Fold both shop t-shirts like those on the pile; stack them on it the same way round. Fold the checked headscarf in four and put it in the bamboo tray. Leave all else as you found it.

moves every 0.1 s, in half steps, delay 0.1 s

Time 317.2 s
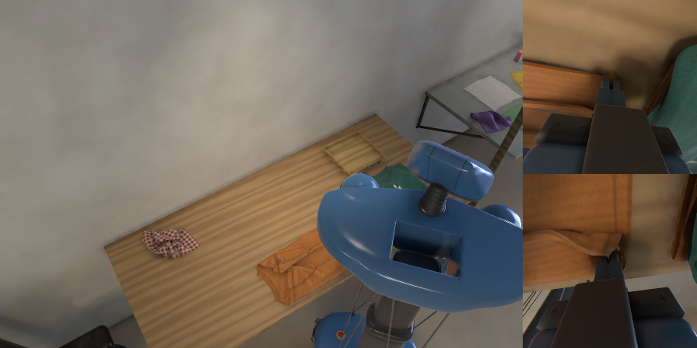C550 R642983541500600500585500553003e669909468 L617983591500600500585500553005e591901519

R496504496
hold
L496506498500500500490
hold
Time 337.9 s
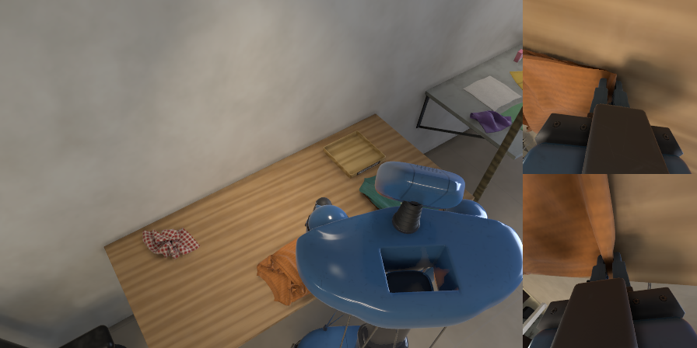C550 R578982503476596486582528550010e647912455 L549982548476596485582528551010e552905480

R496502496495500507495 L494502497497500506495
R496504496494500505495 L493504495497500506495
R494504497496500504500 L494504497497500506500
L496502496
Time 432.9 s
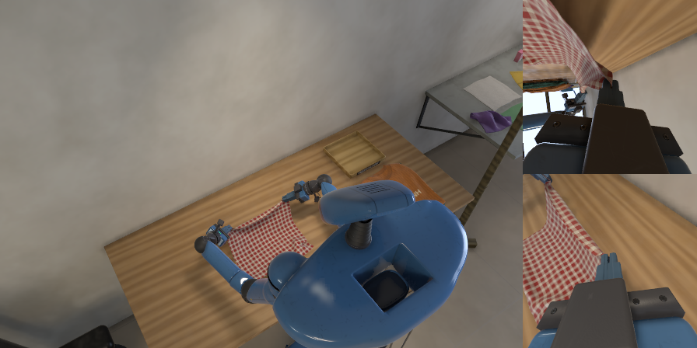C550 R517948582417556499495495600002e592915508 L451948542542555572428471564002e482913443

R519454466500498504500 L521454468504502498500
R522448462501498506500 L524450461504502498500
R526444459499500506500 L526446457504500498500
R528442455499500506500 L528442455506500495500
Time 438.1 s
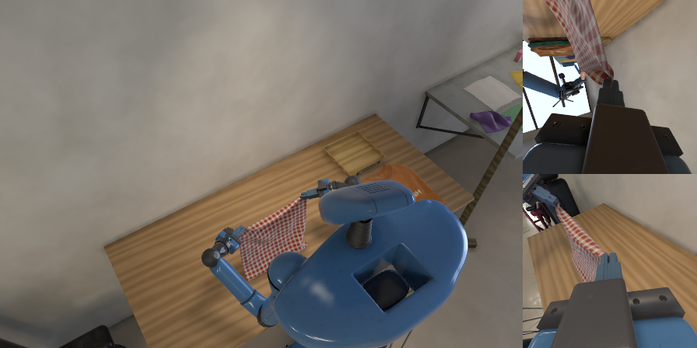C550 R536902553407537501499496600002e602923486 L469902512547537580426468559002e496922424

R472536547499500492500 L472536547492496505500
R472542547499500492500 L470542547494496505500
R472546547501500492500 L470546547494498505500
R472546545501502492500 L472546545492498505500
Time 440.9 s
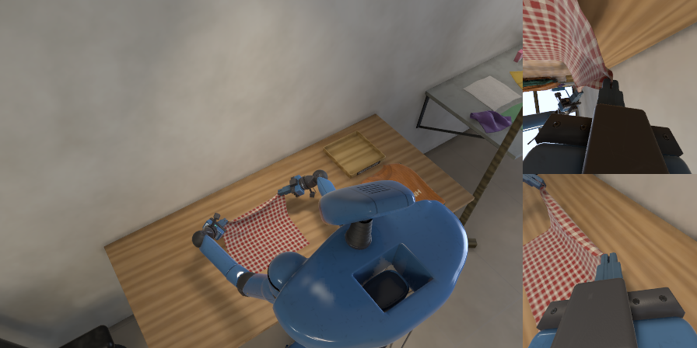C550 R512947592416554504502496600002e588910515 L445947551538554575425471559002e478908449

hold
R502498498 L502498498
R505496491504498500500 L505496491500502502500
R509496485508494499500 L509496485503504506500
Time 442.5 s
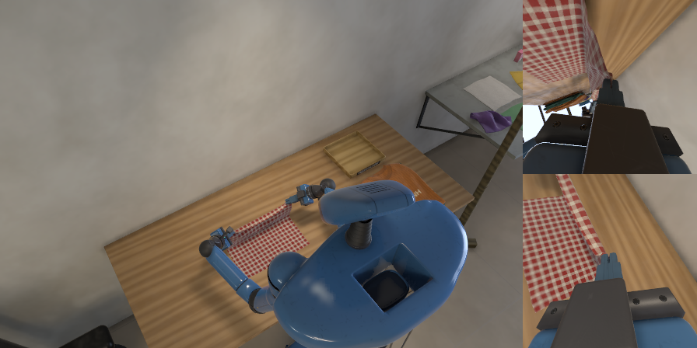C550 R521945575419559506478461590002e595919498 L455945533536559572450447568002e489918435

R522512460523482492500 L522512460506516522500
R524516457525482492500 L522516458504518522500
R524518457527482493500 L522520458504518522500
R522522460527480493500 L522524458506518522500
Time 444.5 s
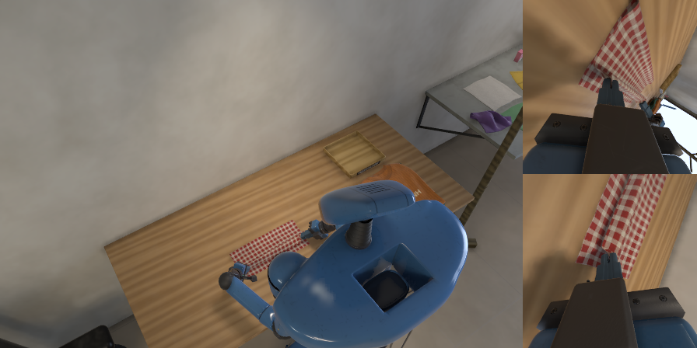C550 R539975544431571510431430518002e607925464 L471976502531571563527430566002e512925412

R504516496 L504514496
R502506498
hold
hold
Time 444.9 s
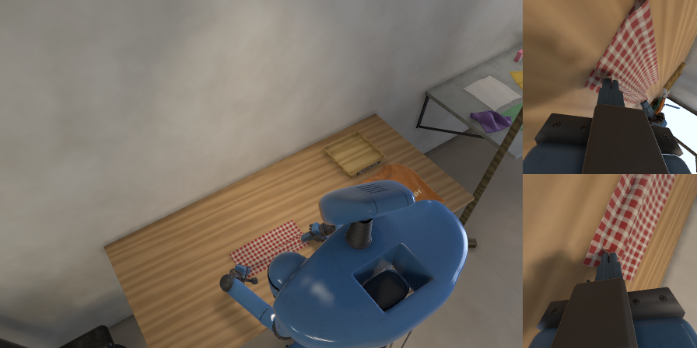C550 R540978543431572510430430514002e608925463 L472978501531572562529430566002e513925412

R500496500 L498498500
R496490504498500500500 L496490504500502498500
R495482509496502500500 L495482509498504496500
R491478513494504503500 L493478513498504496500
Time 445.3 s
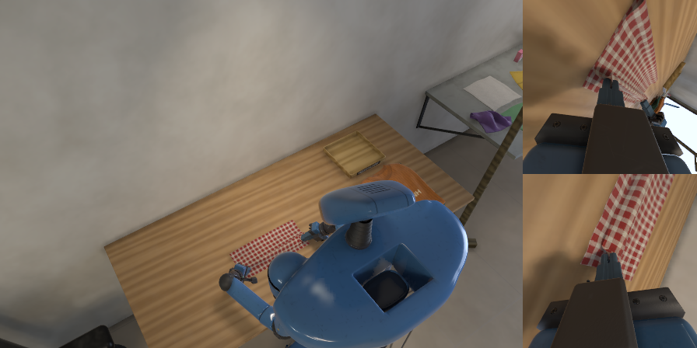C550 R539977544431572510430430515002e607925463 L472977502533571562529430566002e512925412

R489474515492506503500 L492474517499504494500
R490470519490506503500 L490470519499506492500
R488468521490508505500 L486468521497506492500
R482464526490508505500 L484464526497506490500
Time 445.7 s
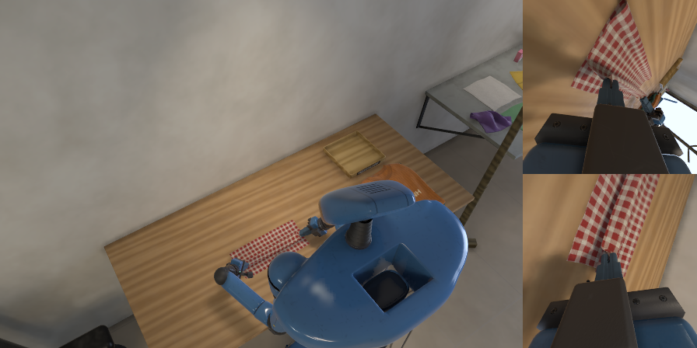C550 R537971547430571508432430523002e606925467 L469971506538571560528430565002e507925417

R481460530488510505500 L483460530497506488500
R477456534486510505500 L479456536495504488500
R476452539484512506500 L476452541493502489500
R474454545482512504500 L474452545491502487500
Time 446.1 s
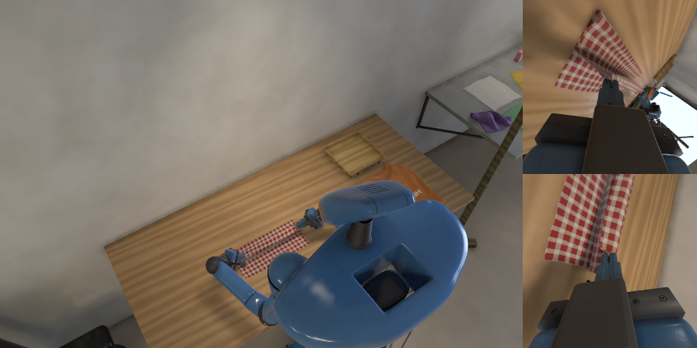C550 R532962554428569507437430534002e603925474 L465962513546569556524430567002e498923425

R474456547482512504500 L472456547491504487500
R472466547484512506500 L472468547493504487500
R472480547486512505500 L472480547493502487500
R472490547488510503500 L472490545493498489500
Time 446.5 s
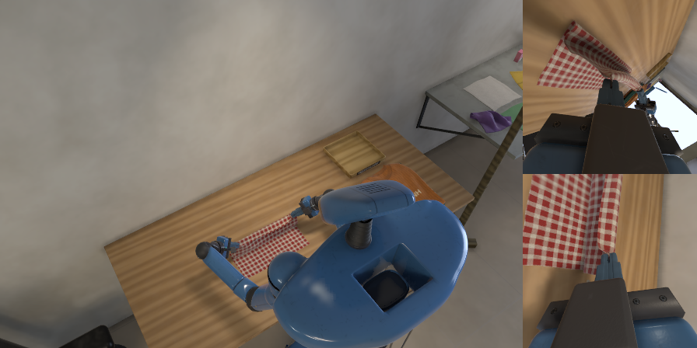C550 R526954565426567505444433549002e599923486 L459954523555567550518432571002e486916437

R474496545490506503500 L472496543493496491500
R476500541492504503500 L476498541493496493500
R479500536494504503500 L479500536493496493500
R483500532496502502500 L481502532495496494500
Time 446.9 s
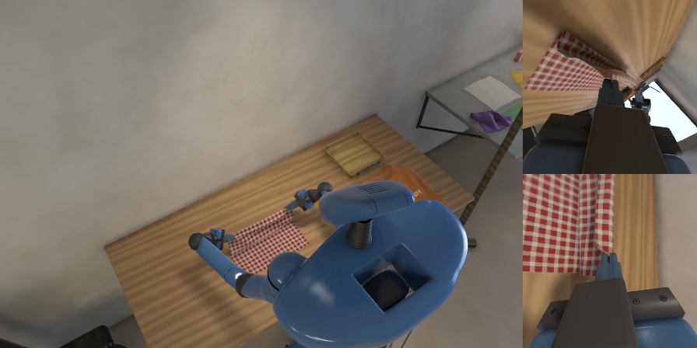C550 R521953574425566504447436556002e594920496 L453953533559565548512435575002e476908447

R485500528496502502500 L483500528495498494500
R486500523496502502500 L484500526495498494500
R488502519496502502500 L488502521
R493500513 L493502511
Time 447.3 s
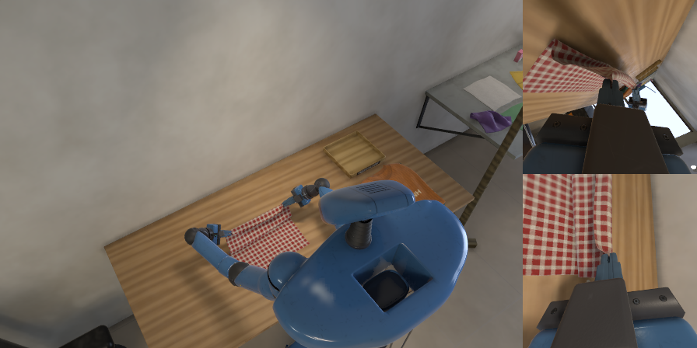C550 R517953580423564503449437559002e592917503 L450953539561564546507437577002e469899455

hold
R502498500 L500498498500498500500
L500498498
hold
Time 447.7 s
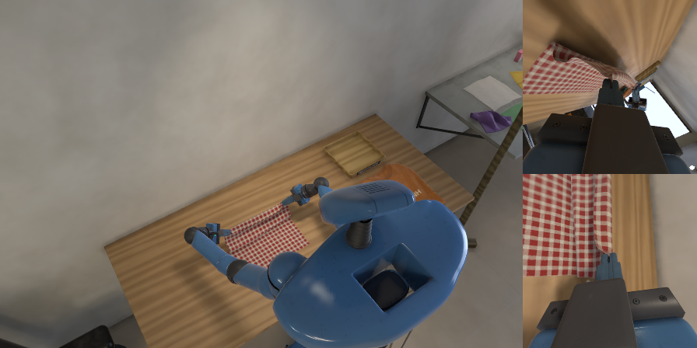C550 R517954581423564503450437559002e591916505 L449954540561564547507437577002e468897457

hold
R503500492502498500500 L504500496500506502500
R509500485506496497500 L507500489502510504500
R512500481508494497500 L509498485504512504500
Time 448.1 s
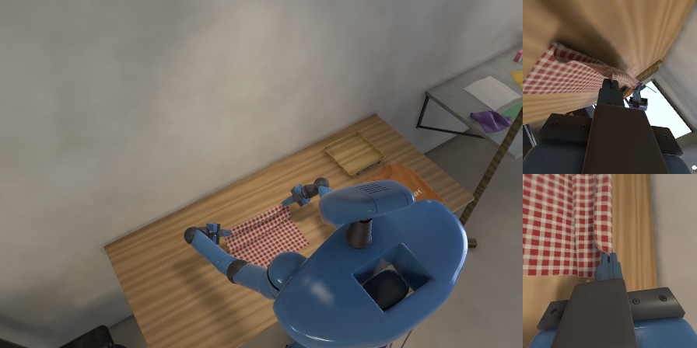C550 R517954580423564503449437558002e591916504 L450954539561565545510437577002e468897457

R514500477508494497500 L508498483504512504500
R516500474508492497500 L510500481505514506500
R515502470510492497500 L512502479505516506500
R517502470512490497500 L516500476507520505500
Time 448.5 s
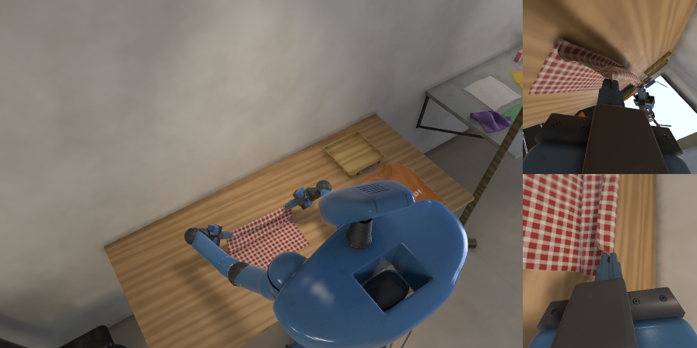C550 R520954575425566503445434551002e593918500 L452954535563565541519435573002e469899455

R521504466512488497500 L517500472507522507500
R523512464514488497500 L519504468507524509500
R522522460514486497500 L521506466509526509500
R522530458514486497500 L522516462511526507500
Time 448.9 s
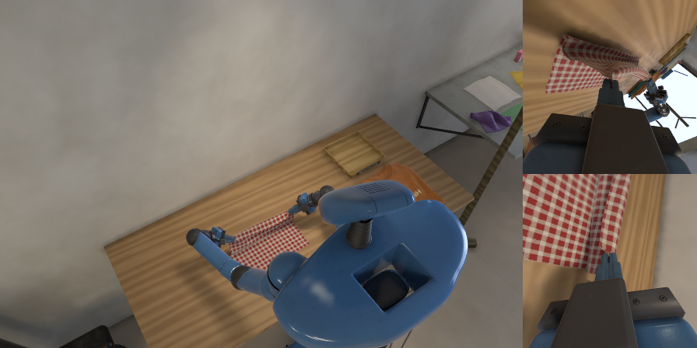C550 R525956567426568503439431539002e596921492 L456954529566567534536433565002e472902453

R524536459514486497500 L522528460513528507500
R524540459514486497500 L524536459513528509500
R524538459514486497500 L524538459513528509500
R524534461514486497500 L526538457513526509500
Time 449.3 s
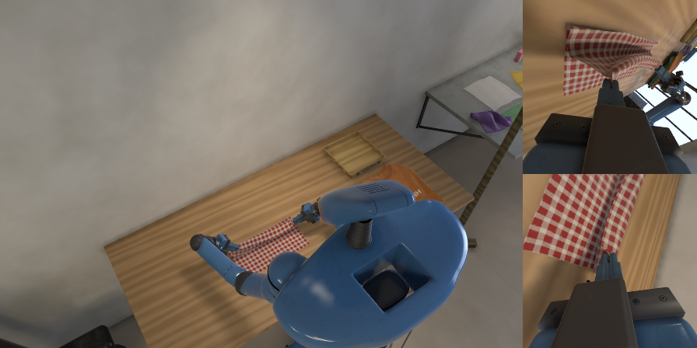C550 R530964558428569503434430525002e600924483 L461961520568569526552430549002e476907449

R523532464514488497500 L524536457513526507500
R521530466512490497500 L524536459511524507500
R517530470510490497500 L523534464511522505500
R516528474508492497500 L521532468511518505500
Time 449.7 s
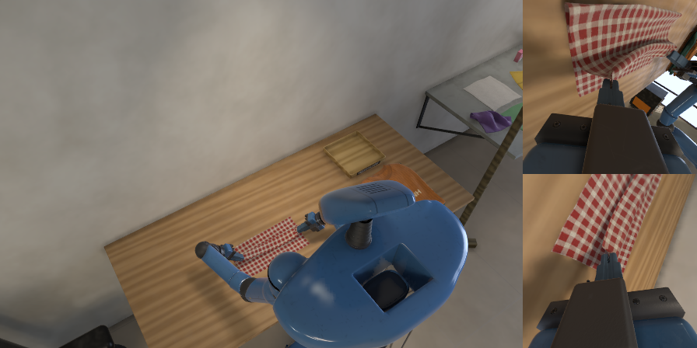C550 R535971550429571503430429512002e603925474 L466969511568570520563429531002e480911444

R514524477506494497500 L517528470509516505500
R512520479504496498500 L516526474507514505500
R510518481504496500500 L516524476506510503500
R511514485504496500500 L514520479506508503500
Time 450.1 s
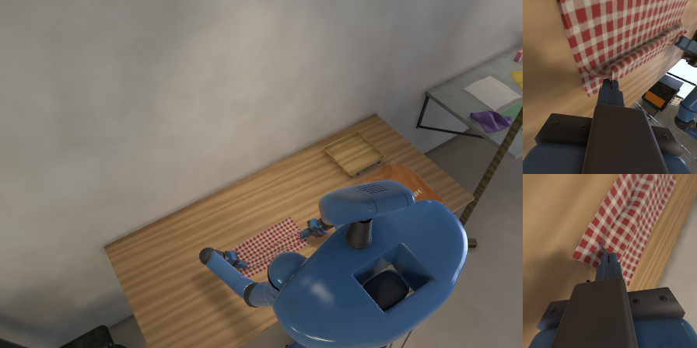C550 R538977545430571503429430505002e605925468 L470976504568571517569430518002e485915439

R509512487502496498500 L510518481506508503500
R505508491 L505510489
hold
hold
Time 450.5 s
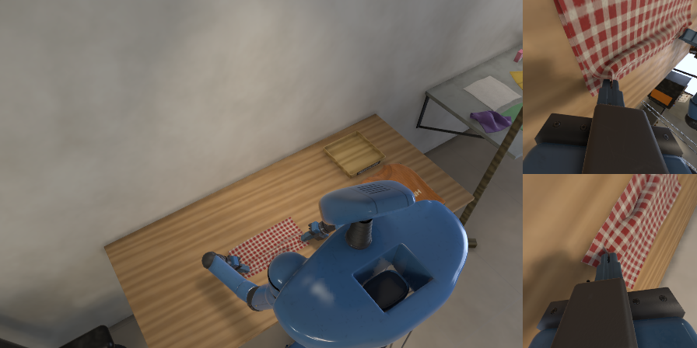C550 R539979543431572502428431503002e606925467 L472979502567572516571431513002e487916437

hold
R502498502 L500498500500502500500
R506496501 L500498498500504500500
R508496501 L500496496502506500500
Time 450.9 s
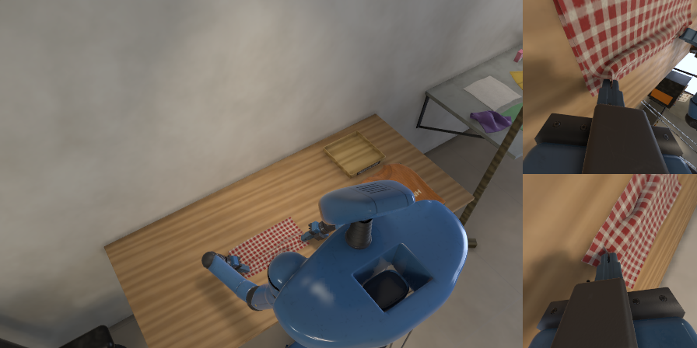C550 R540978543431572502428431503002e606925467 L472978502568572515571431512002e487916438

R510496501 L499496494502508500500
R510498501 L499498492502508500500
R508500497 L501500490502508502500
R504504496 L503502490502508502500
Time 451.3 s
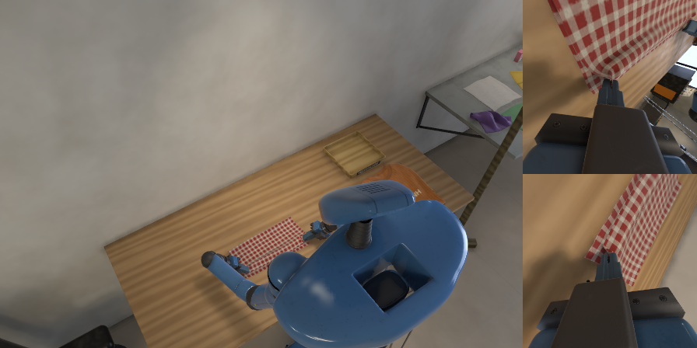C550 R542978544431572502428431503002e606925467 L472978500568572513571430508002e486916438

R504506496 L505504489
R504506496 L507506489
R502506496 L505508491
hold
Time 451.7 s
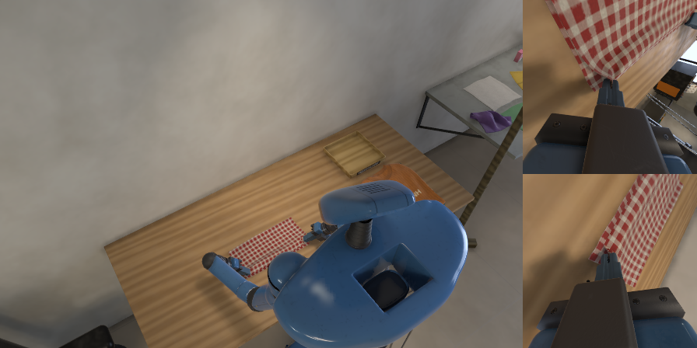C550 R542979543431572502428431503002e606925466 L473979498568572511572431505002e487917437

hold
L500500500
hold
R502500500500500500506 L500500500500500500506
hold
R500500498500500500509 L500498500500500500508
hold
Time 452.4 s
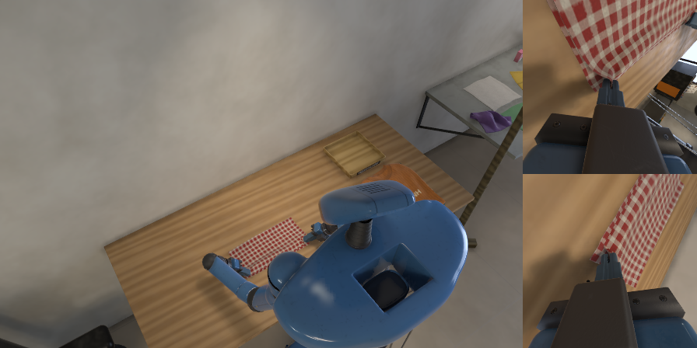C550 R542980542431572502428431503002e606925466 L473980498568572512572431505006e487917437

R500498500500500500505 L500500498500500500506
hold
hold
R504500500 L498498500
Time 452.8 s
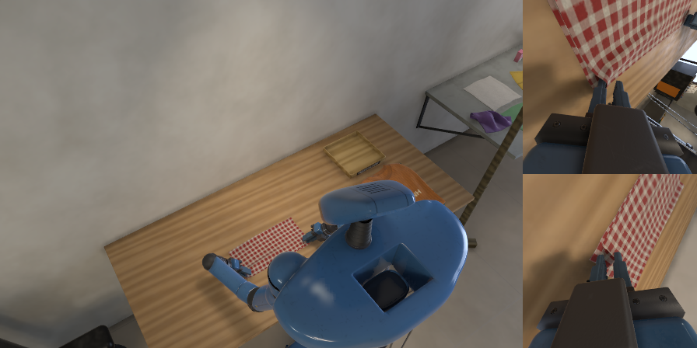C550 R542980542431572502428431503016e606925465 L473980498568572512572431505016e488917437

R508500499500500500503 L492498499500500500503
R514498499 L486496497
R520496498 L482496496
R522494498 L480496496
